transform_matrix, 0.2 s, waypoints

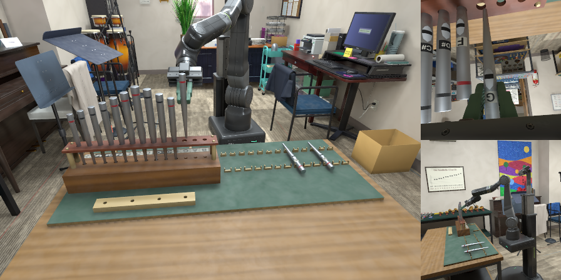R 506 -340 295, 84 -19 -50, 22 98 0, 18. Base. Camera 1214 -416 541, -85 19 -48, 22 98 0
matrix: -0.490 0.221 0.843 0.506 0.114 0.975 -0.190 -0.340 -0.864 0.003 -0.503 0.295; gripper: 0.018
base: 0.000 0.000 0.000

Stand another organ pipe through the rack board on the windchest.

matrix: -0.483 0.221 0.847 0.505 0.112 0.975 -0.191 -0.344 -0.868 0.003 -0.496 0.284; gripper: 0.009
